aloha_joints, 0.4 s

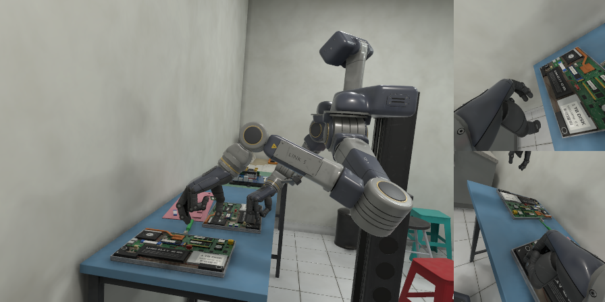R joints 51 39 -118 122 7 -60 48, 317 41 31, 5 21 -98, 76 63 17, 0, tips 21 44 80, 18 46 124, 6 43 74, -10 40 66, -22 39 59. L joints 93 65 -74 109 57 -77 19, 433 426 153, 0 0 -100, -98 -20 0, 52, tips 15 -13 124, 24 -80 125, 7 -80 125, -10 -40 66, -22 -39 60. Torso joints 604. Base. Camera 259 1136 404, 17 -98 -11, -98 -18 7
[1.615, 1.131, -1.294, 1.897, 0.999, -1.341, 0.334, 0.54, 0.015, -0.013, 0.124, 0.024, -0.080, 0.125, 0.007, -0.080, 0.125, -0.010, -0.040, 0.066, -0.022, -0.039, 0.060, 0.895, 0.683, -2.065, 2.132, 0.125, -1.040, 0.831, 0.00, 0.021, 0.044, 0.080, 0.018, 0.046, 0.124, 0.006, 0.043, 0.074, -0.010, 0.040, 0.066, -0.022, 0.039, 0.059, 0.604, 0.000, 0.000, 0.000]

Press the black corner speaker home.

[1.612, 1.136, -1.289, 1.897, 1.003, -1.345, 0.336, 0.54, 0.015, -0.013, 0.124, 0.024, -0.080, 0.125, 0.007, -0.080, 0.125, -0.010, -0.040, 0.066, -0.021, -0.039, 0.060, 0.866, 0.680, -2.031, 2.134, 0.161, -1.089, 0.815, 0.00, 0.021, 0.044, 0.081, 0.017, 0.049, 0.125, 0.006, 0.043, 0.074, -0.010, 0.040, 0.067, -0.022, 0.039, 0.060, 0.603, 0.000, 0.000, 0.000]
